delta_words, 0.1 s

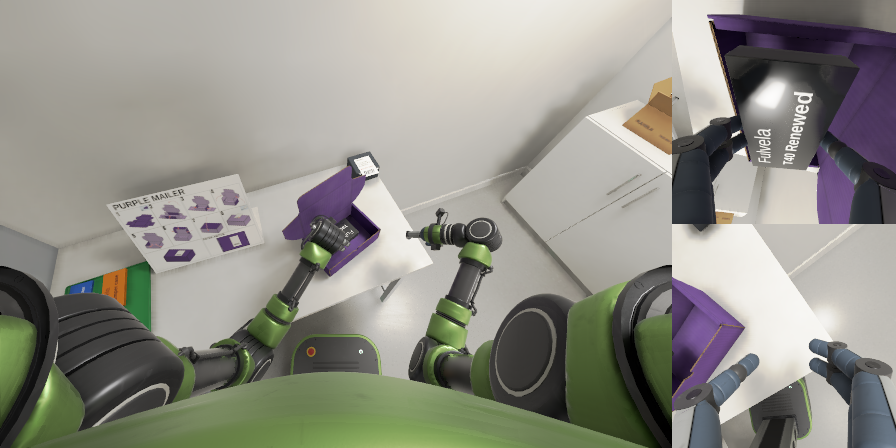R 291 753 375, -11 93 36, 98 16 -11, 54, tips 0 -36 145, 12 35 147, -12 35 147. L -1 776 396, 30 92 23, -64 2 77, 74, tips 0 45 145, 12 -46 146, -12 -46 146. Base. Head 0 60. Camera 906, 0 87 50, 100 0 0

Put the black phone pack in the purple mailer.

R right 0 open 1t500500500i500500500m500501500 L right 17 down 20 away 32 tipaway 0 close 15t500472495i500525497m500525497 B500500500
